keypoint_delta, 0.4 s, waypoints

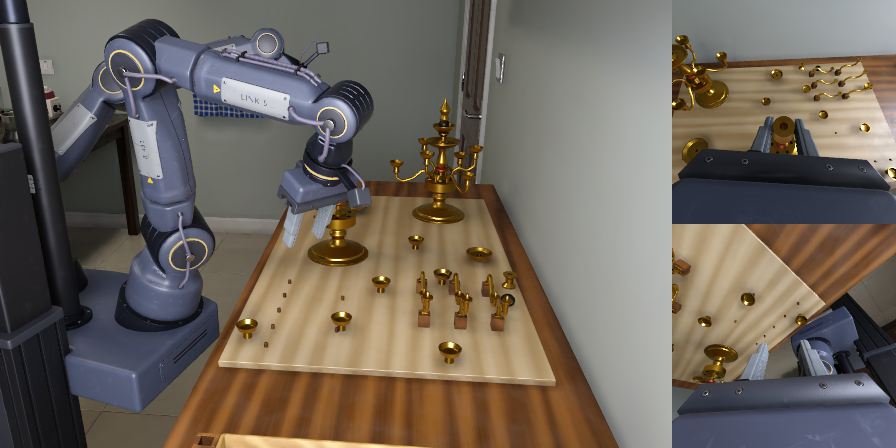R -49 356 879, -26 91 32, -77 0 -63, 46. L 8 276 1280, 67 73 -15, -25 3 -97, 29. Base. Camera 581, 0 36 93, 100 0 0

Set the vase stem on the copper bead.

R500500500496500498503500503 L503571500507499528492500471 B500500500
